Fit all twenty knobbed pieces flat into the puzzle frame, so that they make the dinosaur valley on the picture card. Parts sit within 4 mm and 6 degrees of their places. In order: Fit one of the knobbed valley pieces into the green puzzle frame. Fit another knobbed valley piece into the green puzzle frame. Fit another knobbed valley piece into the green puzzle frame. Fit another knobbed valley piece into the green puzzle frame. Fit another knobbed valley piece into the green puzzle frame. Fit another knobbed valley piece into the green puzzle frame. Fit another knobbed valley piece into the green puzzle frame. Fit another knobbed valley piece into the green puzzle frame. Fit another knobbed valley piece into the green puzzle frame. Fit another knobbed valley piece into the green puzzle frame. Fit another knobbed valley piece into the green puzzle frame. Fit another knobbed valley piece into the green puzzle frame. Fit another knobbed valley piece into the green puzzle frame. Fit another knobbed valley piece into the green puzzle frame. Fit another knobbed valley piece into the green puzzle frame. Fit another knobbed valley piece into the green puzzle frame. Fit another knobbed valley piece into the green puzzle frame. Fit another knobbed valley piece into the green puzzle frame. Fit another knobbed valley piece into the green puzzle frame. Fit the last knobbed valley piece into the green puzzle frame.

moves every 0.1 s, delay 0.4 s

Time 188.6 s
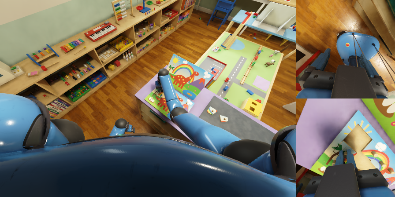C562 R528695370500600500598500520013e545635292 L459717285500600500599500490094e437641210

hold
R499501500500500500500
hold
R500500500
hold
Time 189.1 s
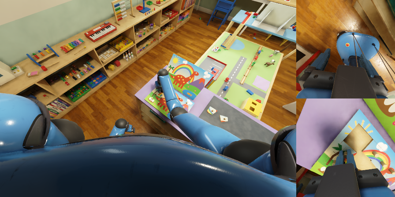C562 R528696370500600500598500520013e545635292 L459717285500600500599500490094e437641210

R501498499
R501491500
R501484499
R503483496
R508487491
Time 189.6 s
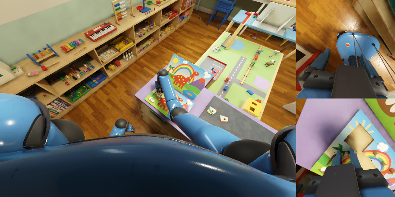C562 R528696370500600500598500520029e545635292 L459717285500600500599500490094e437641210

R518493482500501500500
R527498472500502500500
R535501462500502500500
R541500456500502500500
R544500453499502500500
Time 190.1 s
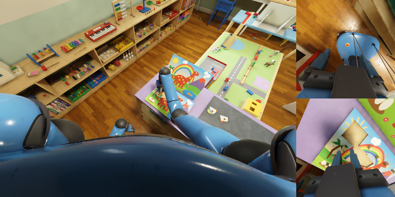C562 R531689367500600500598500519029e546637289 L459717285500600500599500490094e437641210

R545501452499503499500
R545501453499503499500
R545500453499502500500
R545500452499502500500
R544501452500503499500
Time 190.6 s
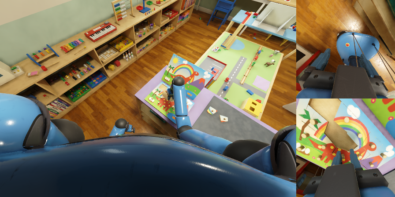C562 R552688344499600501599500515029e555647269 L459717285500600500599500490094e437641210

R544501453500503499500
R545500453499503499500
R545500453499503499500
R545501453
R545501453499502499500
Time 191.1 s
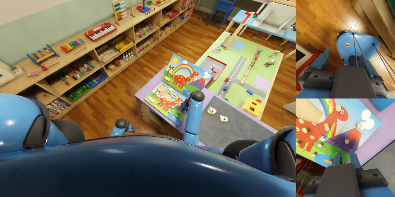C562 R577689318499600501600501510029e557652245 L459717285500600500599500490094e437641210

R546500453499503499500
R546500453499503499500
R545500453499503499500
R545501453499502499500
R546501452499502499500
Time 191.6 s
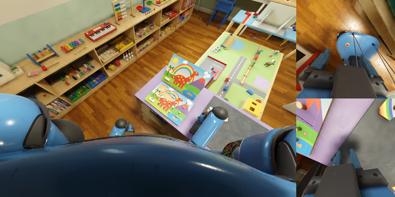C562 R602689292499600501600501505029e551651234 L459717285500600500599500490094e437641210

R546500452499503499500
R546500452499503499500
R546500452499503499500
R546500452
R546500452499502500500
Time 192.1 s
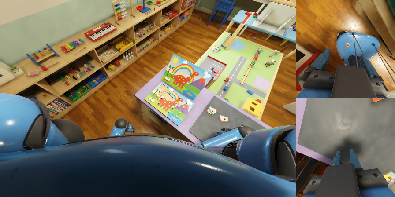C562 R626689266499600501600501500029e553652239 L459717285500600500599500490094e437641210

R546500453499503500500
R546499452499503499500
R544499453499503499500
R537499461
R528499471499501499500
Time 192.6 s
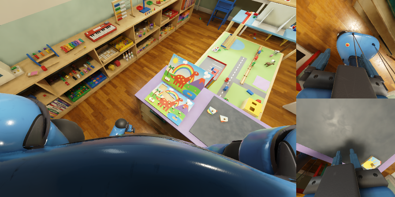C562 R651689240499600501600501495029e572651241 L459717285500600500599500490094e437641210

R519499481499501499500
R510499490
R504499496
R502500499
hold
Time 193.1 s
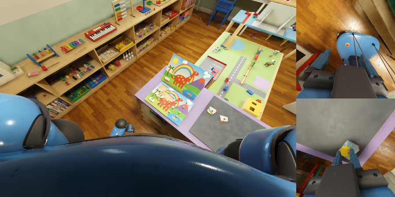C562 R670689219500600501600500491029e592644234 L459716285500600500599500490094e437641210

hold
R500508500
R499516501
R499516501
R500511500
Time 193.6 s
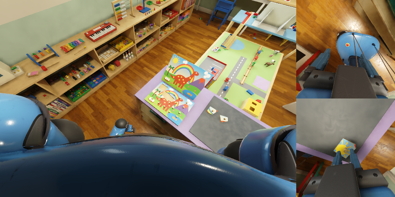C562 R672689217500600500600500491029e595643233 L459717285500600500599500490094e437641210

R500505500
hold
R500500500
hold
R500500500500500500472
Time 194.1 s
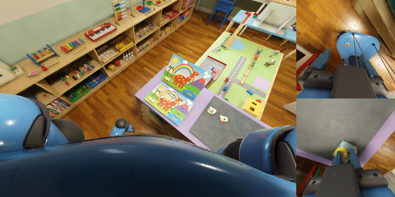C562 R672695218500600500600500491029e594643233 L459717285500600500599500490094e437641210

hold
hold
hold
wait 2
R500498500
R500491500
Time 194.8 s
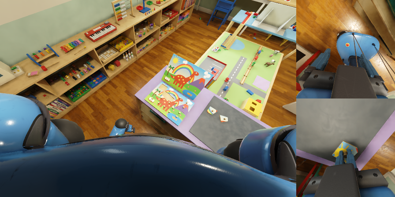C562 R672695218500600500600500491013e594643233 L459717285500600500599500490094e437641210

R499485500500501500500
R496482504
R492483510500502500500
R484488520500505500500
R475494530500507501500
R467498540500509501500
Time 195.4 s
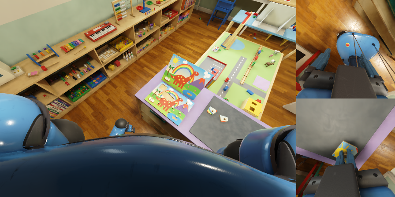C562 R672692218500600500600500491013e594643233 L459717285500600500599500490094e437641210

R462499546500511500500
R459500549501512500500
R459500550501512501500
R459500550501512501500
R459501550501512501500
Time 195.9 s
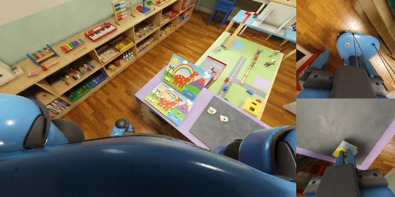C562 R661686231500600499598500480013e584648238 L459717285500600500599500490094e437641210

R459501550501512500500
R459500550501511500500
R458500550501512501500
R459501550501512501500
R459501550501512501500
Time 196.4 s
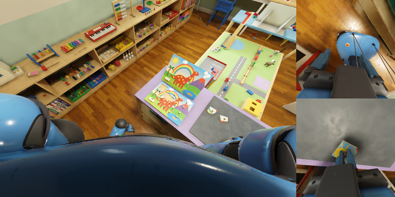C562 R638686259500600499591500458013e564651242 L459717285500600500599500490094e437641210

R459500550501512501500
R459500550501512501500
R459501551501512501500
R459500551501511501500
R459500551501511501500
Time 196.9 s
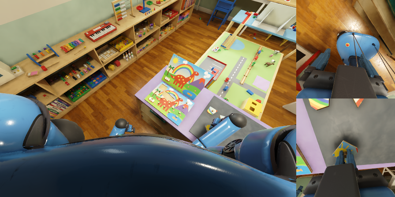C562 R615686286501600499579499438013e555652239 L459717285500600500599500490094e437641210

R459500551501512501500
R459500551501512501500
R459500551501512500500
R459500551500512500500
R459500551500512501500
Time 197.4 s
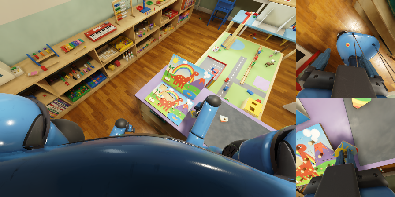C562 R592686314500600499563499422013e559652245 L459717285500600500599500490094e437641210

R459499551501512501500
R459499551501512501500
R458499551501512501500
R458499552501512500500
R460499550501511500500
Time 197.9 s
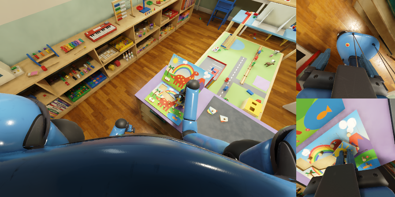C562 R570687341501600499543499410013e560648265 L459717285500600500599500490094e437641210

R466499543501510500500
R473499534501508501500
R482499522501505501500
R489499513501503500500
R495499507
